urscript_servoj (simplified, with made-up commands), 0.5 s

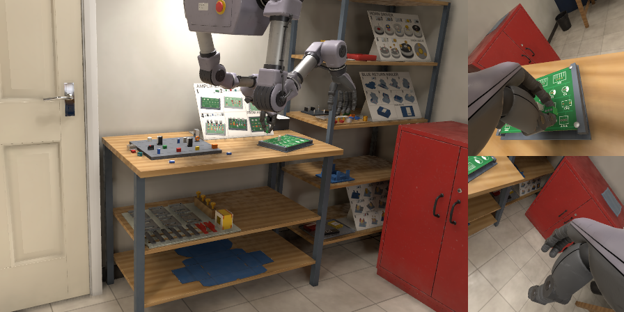R joints -15 3 140 0 -100 0, 313 -288 283, -21 -5 -98, 98 0 -21, 60, tips 15 9 125, 24 84 126, 5 84 125, -14 85 122, -36 84 110. L joints 16 4 70 40 -70 -70, 506 202 81, 2 -2 -100, -48 88 -3, 0, tips 15 -36 124, 21 -56 126, 5 -45 63, -12 -42 56, -28 -40 51. Torso joints 659. Base. Camera -1194 -1232 564, 69 67 -27, 71 -70 6
right: servoj([-0.2612, 0.0502, 2.4424, -0.0057, -1.7451, -0.0002])
right: rq_move(96)
right: set_thumb([0.015, 0.009, 0.125])
right: set_index([0.024, 0.084, 0.126])
right: set_middle([0.005, 0.084, 0.125])
right: set_ring([-0.014, 0.085, 0.122])
right: set_little([-0.036, 0.084, 0.110])
left: servoj([0.2791, 0.0662, 1.2280, 0.6897, -1.2259, -1.2304])
left: rq_move(255)
left: set_thumb([0.015, -0.036, 0.124])
left: set_index([0.021, -0.056, 0.126])
left: set_middle([0.005, -0.045, 0.063])
left: set_ring([-0.012, -0.042, 0.056])
left: set_little([-0.028, -0.040, 0.051])
set_torso([0.659])
set_base([0.000, 0.000, 0.0000])

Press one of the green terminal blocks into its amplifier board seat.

right: servoj([-0.2602, 0.0455, 2.4420, -0.0085, -1.7448, -0.0033])
right: rq_move(95)
right: set_ring([-0.015, 0.086, 0.122])
left: servoj([0.3327, 0.0665, 1.0541, 0.7249, -1.1517, -1.3277])
left: set_thumb([0.020, -0.056, 0.117])
left: set_index([0.019, -0.036, 0.116])
set_base([0.000, 0.000, -0.0002])
